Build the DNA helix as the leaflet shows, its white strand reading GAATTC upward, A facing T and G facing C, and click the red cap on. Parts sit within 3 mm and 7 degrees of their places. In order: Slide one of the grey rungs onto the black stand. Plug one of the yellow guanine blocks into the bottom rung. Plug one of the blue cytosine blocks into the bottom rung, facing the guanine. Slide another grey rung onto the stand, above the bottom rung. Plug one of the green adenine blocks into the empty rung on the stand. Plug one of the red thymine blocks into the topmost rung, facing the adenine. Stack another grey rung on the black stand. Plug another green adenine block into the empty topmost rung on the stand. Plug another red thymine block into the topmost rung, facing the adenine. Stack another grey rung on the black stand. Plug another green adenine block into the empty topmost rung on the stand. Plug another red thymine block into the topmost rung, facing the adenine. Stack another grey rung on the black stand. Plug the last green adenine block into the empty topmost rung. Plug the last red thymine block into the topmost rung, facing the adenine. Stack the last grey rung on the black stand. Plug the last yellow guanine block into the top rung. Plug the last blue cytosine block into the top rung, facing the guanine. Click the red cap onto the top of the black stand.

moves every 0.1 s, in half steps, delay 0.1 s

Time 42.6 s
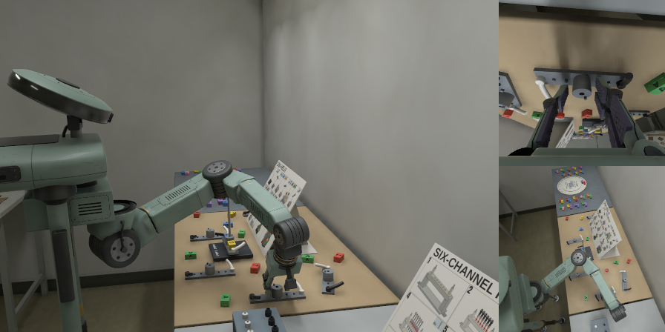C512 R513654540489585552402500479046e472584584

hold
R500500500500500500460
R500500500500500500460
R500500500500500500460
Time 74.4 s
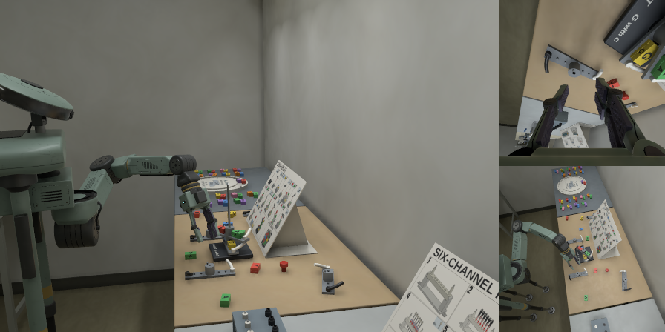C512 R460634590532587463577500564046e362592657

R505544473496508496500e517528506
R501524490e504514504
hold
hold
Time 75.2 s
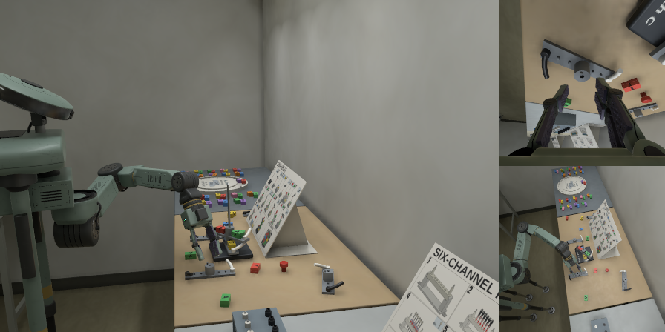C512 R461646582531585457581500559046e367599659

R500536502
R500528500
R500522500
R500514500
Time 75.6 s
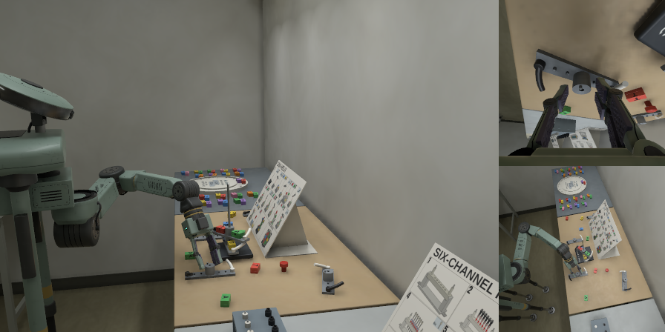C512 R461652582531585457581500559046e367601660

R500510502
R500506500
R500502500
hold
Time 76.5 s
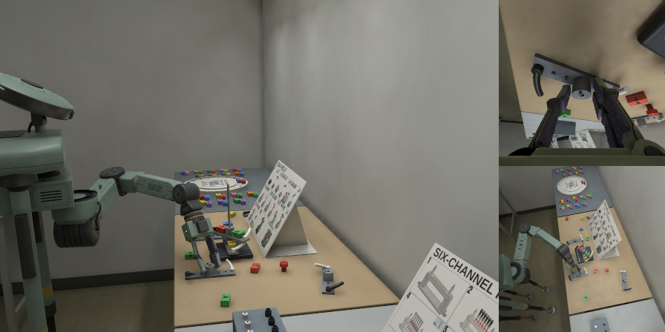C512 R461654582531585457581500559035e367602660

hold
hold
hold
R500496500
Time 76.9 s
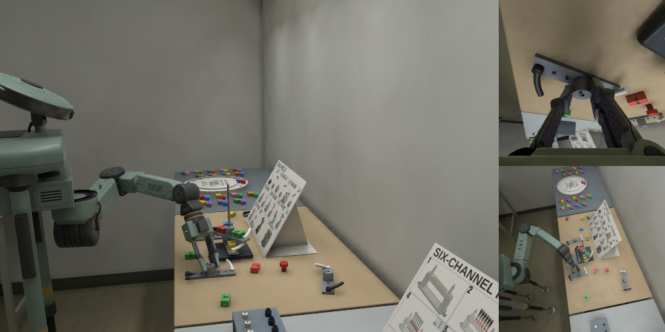C512 R461654582531585457581500559030e367602660

R500484500
R500466500
R500452500
R500450500
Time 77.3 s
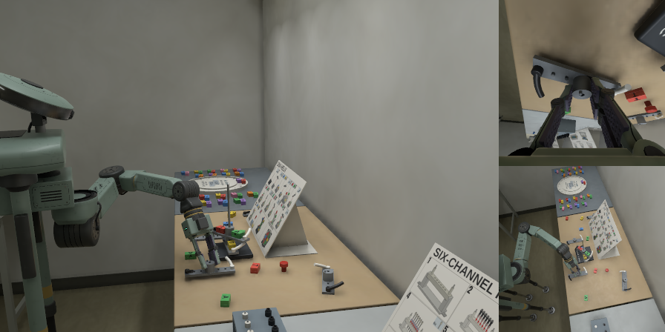C512 R461650582531585457581500559029e367601659

R500468500e500498500
R500488500e498504502
hold
hold
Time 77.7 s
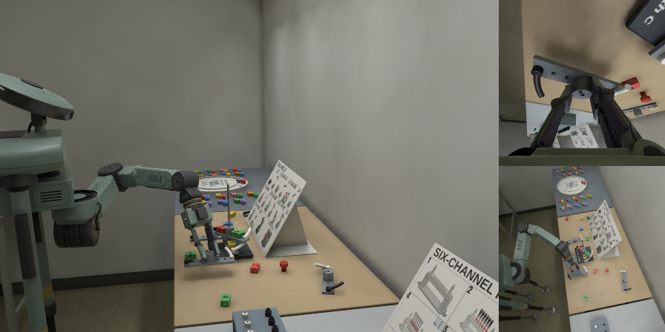C512 R461643582531585457581500559029e367599659

R503482506
R505462511500502500500
R509440525500506500500
R514426539500508500500
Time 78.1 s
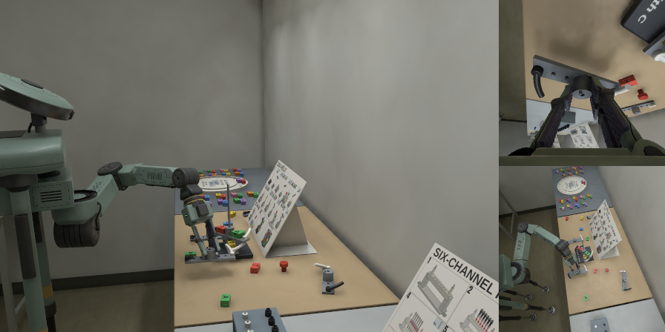C512 R462638584531585457581500558029e367597658

R520414552500510500500
R523404558500512500500e525484493
R521402558500514500500e529482493
R517402558502516500500e531472488
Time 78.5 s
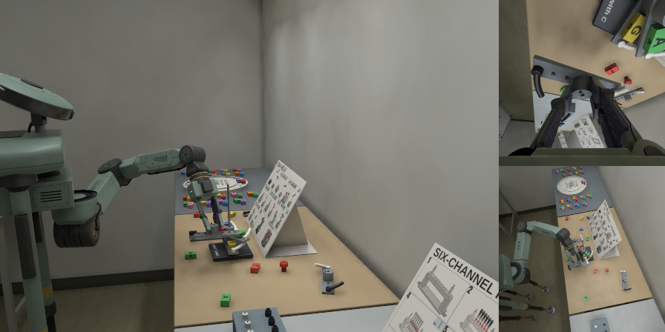C512 R465621594528585455585500552029e369594658

R517398560502516500500e535468486
R519402560500514500500
R522406568500514500500
R524414574500512500500
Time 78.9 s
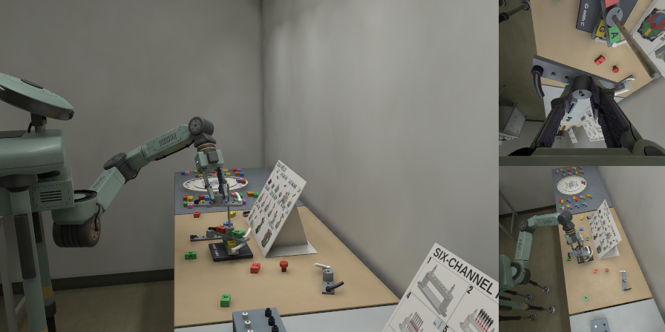C512 R469599607522585452591500542029e376588655

R528428573500510500500
R528450565502508500500
R522478550502506500500
R514502535
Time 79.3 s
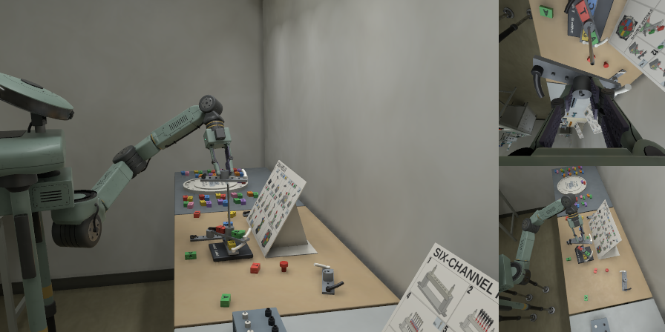C512 R474584622518585450594500534029e387581650

R508510519
hold
hold
hold
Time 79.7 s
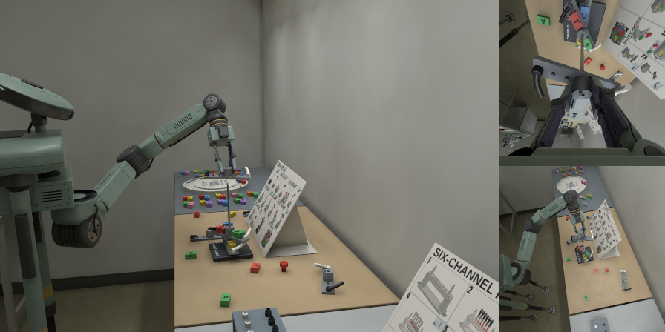C512 R476584627518585450594500533029e389581649

R500510500500502498500
R502518498
R502518500500500498500
R500514500502500498500
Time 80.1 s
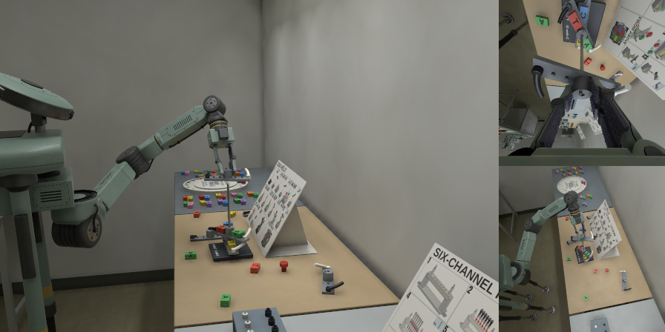C512 R476586627518585450595499532029e389582650

R500512500
R500514500
R500520500
R500528500
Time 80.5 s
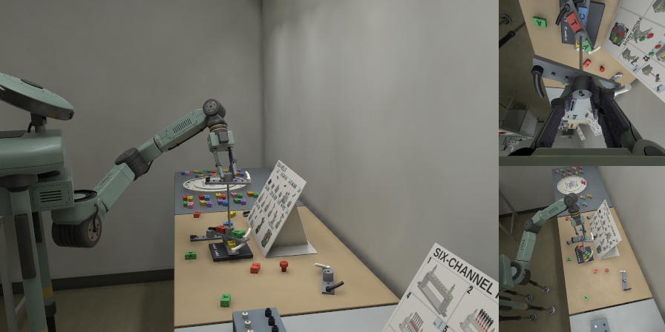C512 R476589627519585451595498532029e387584651

R500534500
R500542500
R500552500
R500560500
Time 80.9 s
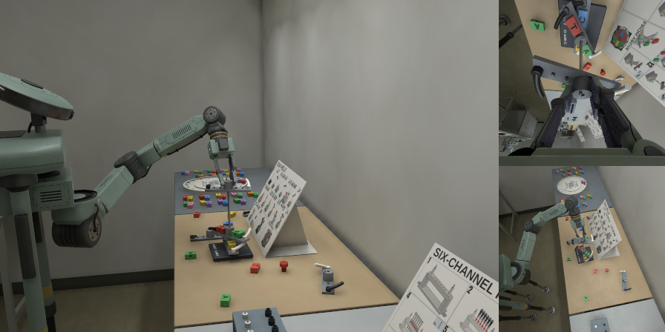C512 R476597627519585451595498532029e385588653

R500572498e490548517
R500576500e486548516
R500572500e487542513
R500566500
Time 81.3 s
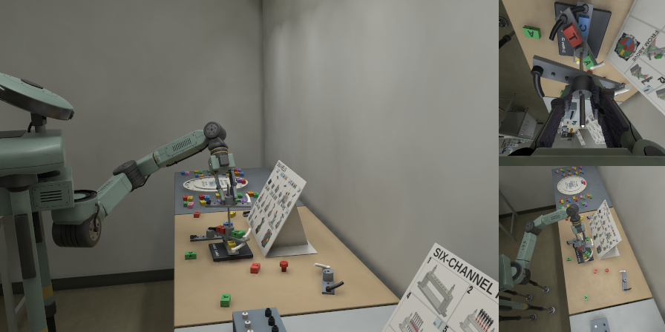C512 R476612627519585451595498532029e382597657

R500556498
R500546498
R500534498
R502522500
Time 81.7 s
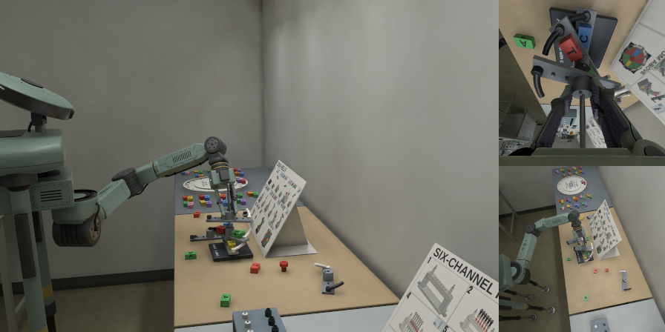C512 R476624627519585451595498533029e380604659

R502514500
R500512498
R500510498
R500506498
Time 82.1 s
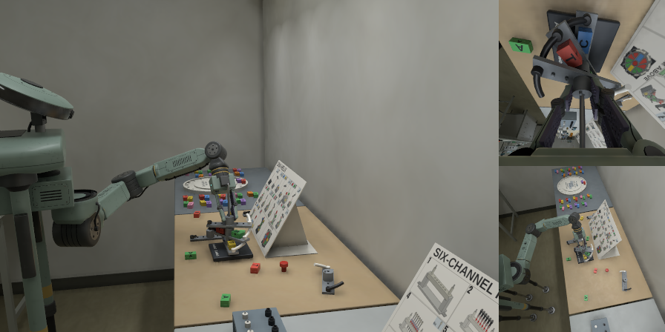C512 R476628627519585451595498532029e379606659

R500504500
hold
hold
R502502498500500502515
hold
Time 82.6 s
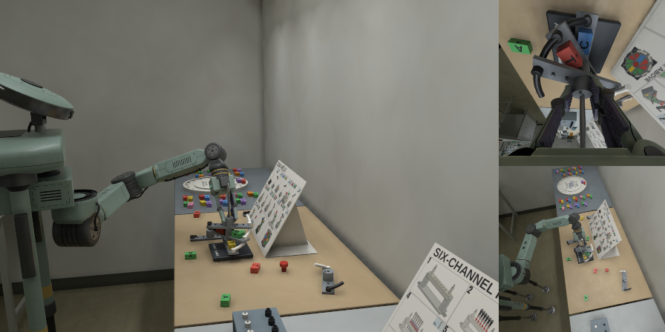C512 R476629627519585450595498532029e379607659

hold
hold
hold
hold
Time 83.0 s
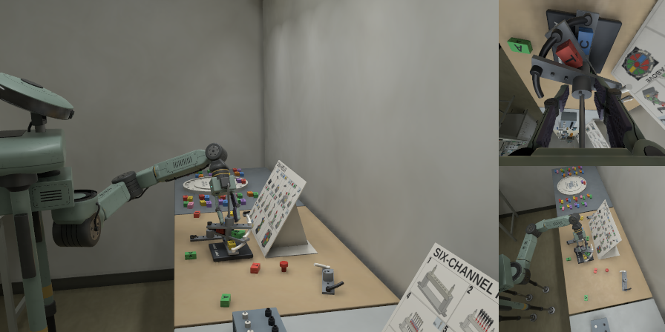C512 R476629626518585450595499532044e380607659

R497490506
R494472517
R487448532500502500492
R479424543500504500500
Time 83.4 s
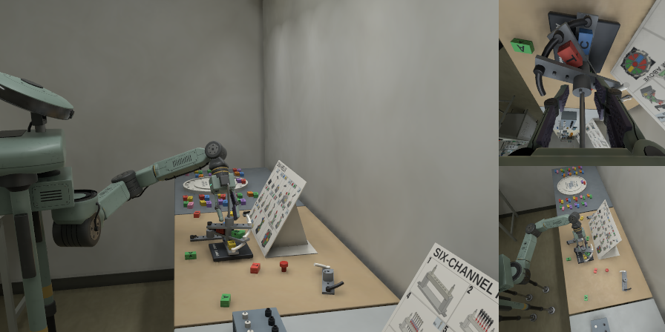C512 R476626628518585450595499533044e379605659

R460420537502518500500
R432438518506544501500e491446489
R416472491510566501500e481442488
R414506465510580501500e476444487
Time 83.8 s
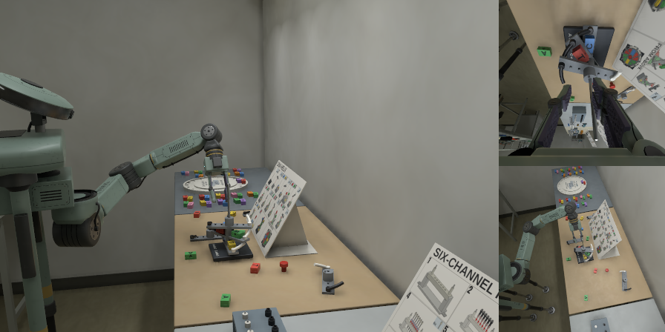C512 R466611635510586450599498517036e378596657

R421530446510586501500e485468492
R429544440510588499500e495480494
R440548436508590497500e504488496
R448548435508590497500e513484492
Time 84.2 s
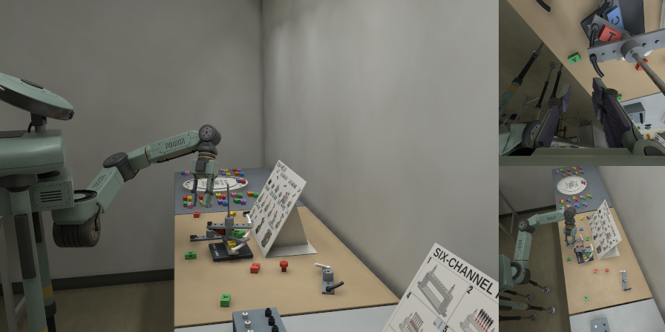C512 R450616625483590459590498457036e374588655

R460546434507592495500e529494493
R468544431505594493500e535486488
R480540430503594494500e545490487
R490534429501592494500e559498485
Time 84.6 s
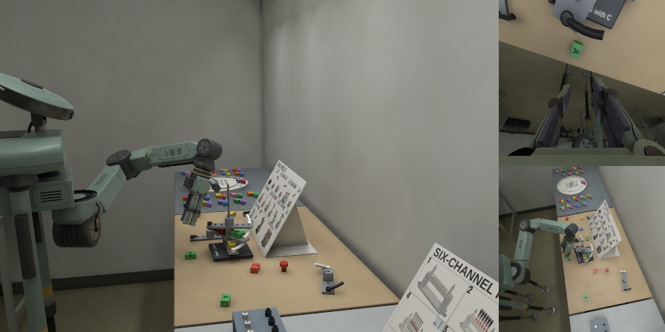C512 R441625611466593483543499410036e379585654

R502532427499592494500e562490479
R510530424499590492500e570492474
R519528417497590492500e583506470
R529524416495588494500
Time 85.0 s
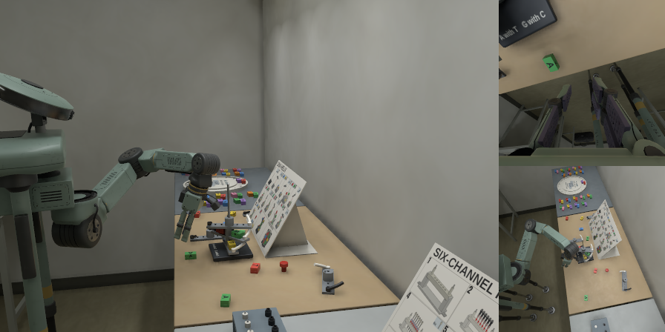C512 R441633595468594508475500403036e393583649

R538522413495582494500e593512453
R548522406493580495500e584488440
R555520401493574495500e583488432
R561518399493568495500
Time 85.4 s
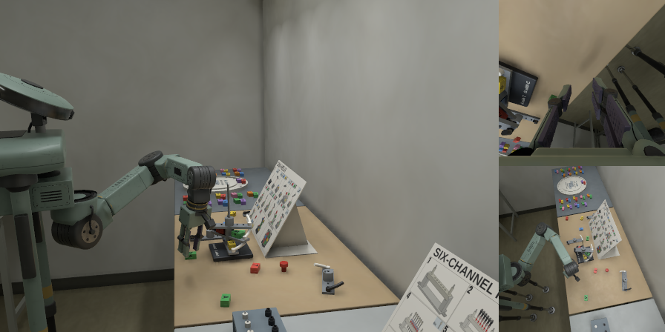C512 R449638576481596522422499437036e413584639

R567516396494562497500
R570516393494558497500
R569514398494550497500
R566512408494544499500
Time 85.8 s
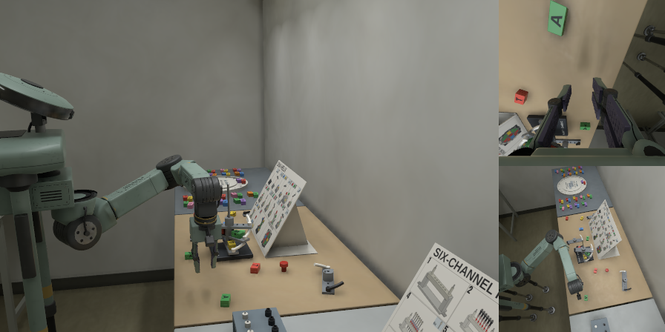C512 R463641554495597524402499481036e431587622

R558508423494534499500
R542506445496522498500
R527504469496512498500
R513502488498504498500
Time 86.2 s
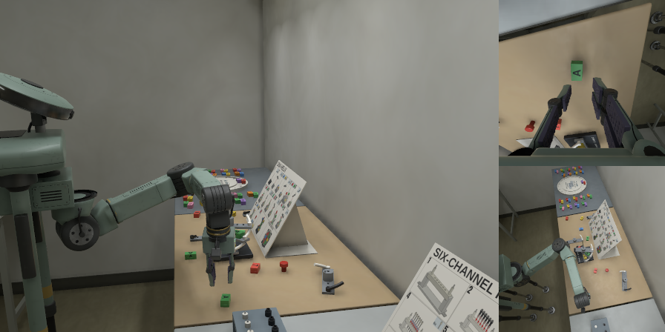C512 R475643537501598522400499507036e442590608

hold
hold
hold
R500518502
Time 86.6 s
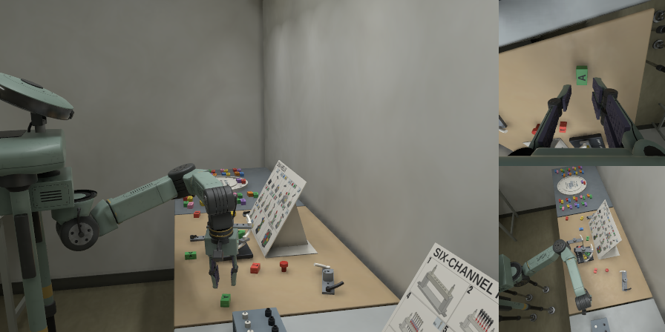C512 R476644535502598521400500509036e442590606

R500536502
R500546502
R500542500
R500534500
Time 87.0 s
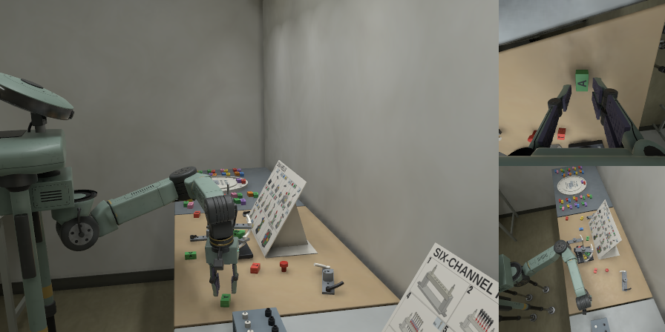C512 R476651536502598521400500509036e443593607

R500526500
R500518500
R500512500
hold
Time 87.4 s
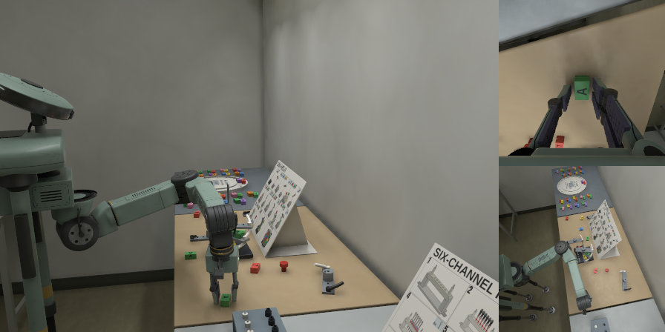C512 R476656536502598521400500509036e444596607

hold
R500500500500500498464
hold
hold
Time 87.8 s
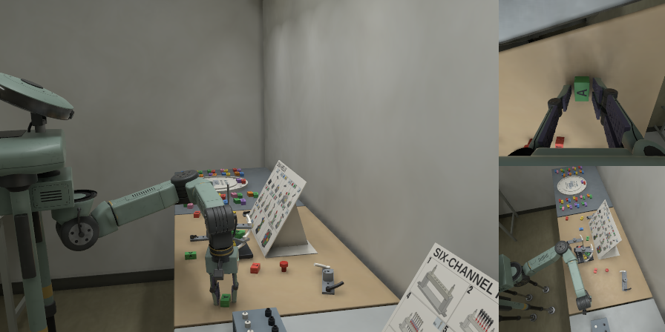C512 R476657535503598521400501509035e444596608

hold
hold
hold
hold
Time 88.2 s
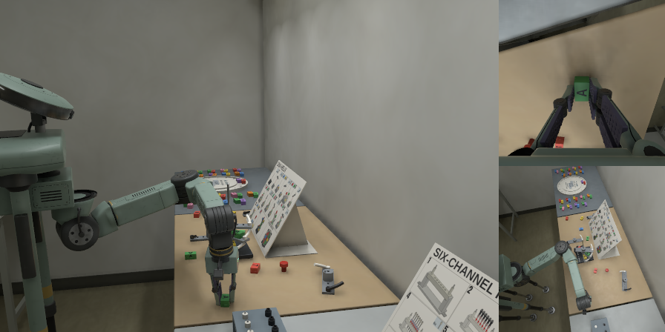C512 R476657536503598521400501509024e444596608

hold
R500496500
R500482500
R500466500
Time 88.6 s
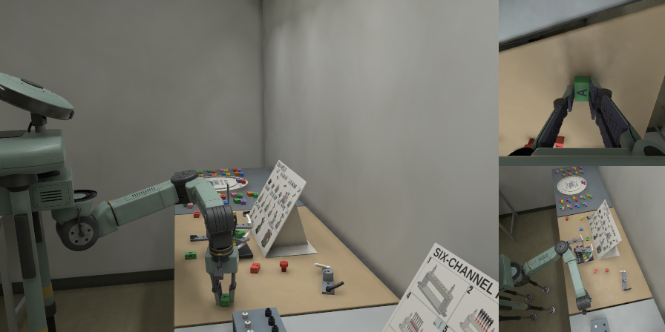C512 R476656536503598521400501509023e443596608

R500452500
R500446500
R500464500
R500488500
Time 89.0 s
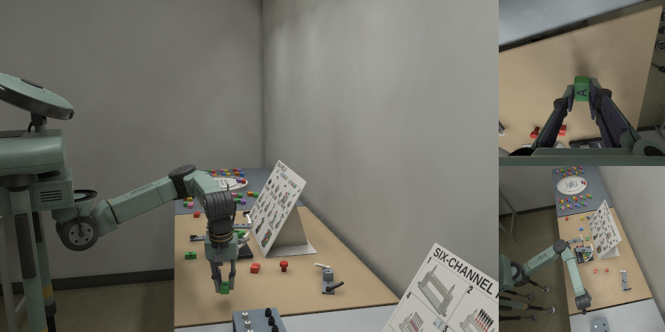C512 R476646535503598520400501509023e442591607

hold
hold
R504488516498490500500
R510472535496480500500
R517458558494466501500
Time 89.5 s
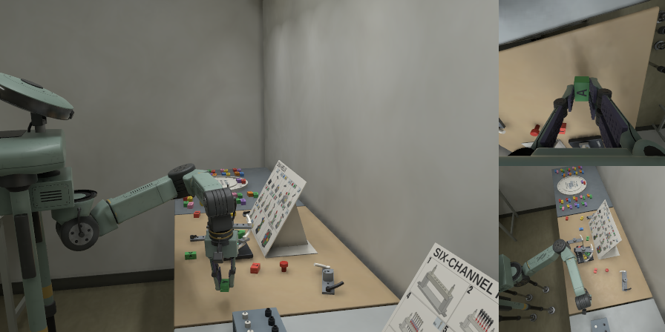C512 R476645537502598520400501506023e442590608

R521452578494454501500
R524450590492444499500
R529446597494436499500
R531444599496428498500e461482543
